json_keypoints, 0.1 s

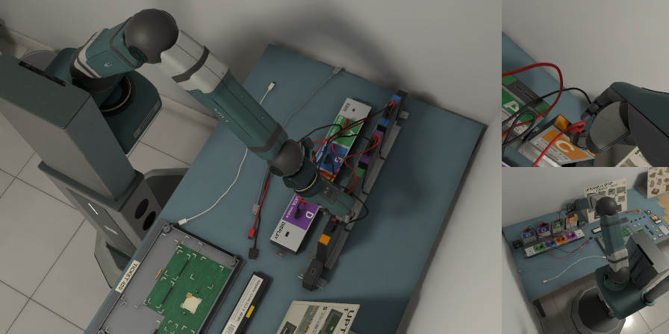R 60 -629 182, -2 -4 -100, 0 -100 4, 14, tips 15 27 124, 15 67 125, 7 43 74. Base. Camera -418 -782 1431, 35 28 -89, 49 -87 -7
{"arm": {"points": [61.5, -624.6, 302.0, 59.7, -612.3, 181.5, 59.6, -645.8, 182.7], "thumb": [15.2, 26.7, 124.0], "index": [15.1, 67.2, 124.9], "middle": [6.6, 43.5, 73.6]}, "base": [0.0, 0.0, 0.000]}

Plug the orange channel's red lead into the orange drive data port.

{"arm": {"points": [64.5, -627.9, 306.9, 61.2, -612.3, 186.8, 61.8, -645.8, 187.1], "thumb": [15.0, 26.9, 124.1], "index": [14.8, 67.7, 125.2], "middle": [6.6, 43.5, 73.5]}}
